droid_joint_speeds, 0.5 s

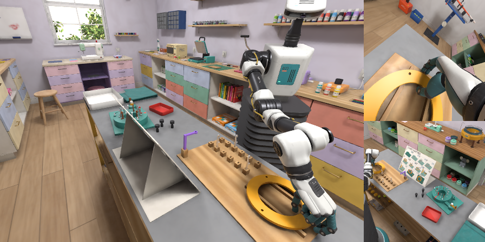R joints 63 -7 48 17 -76 -35, 706 -99 30, -2 -1 -100, 77 64 -3, 47, tips 15 16 124, 23 77 125, 6 78 125, -10 40 62, -22 39 56. Torso joints 270. Base. Camera 1072 -415 504, -88 -12 -46, -14 99 1

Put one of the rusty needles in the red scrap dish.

[0.02, 0.00, 0.06, -0.01, -0.08, 0.03, 0.52, 0.000, 0.000, 0.000, 0.000, 0.000, 0.000, 0.000, 0.000, 0.000, 0.000, -0.001, 0.008, 0.000, 0.001, 0.003, 0.000, 0.000, 0.000, 0.000]
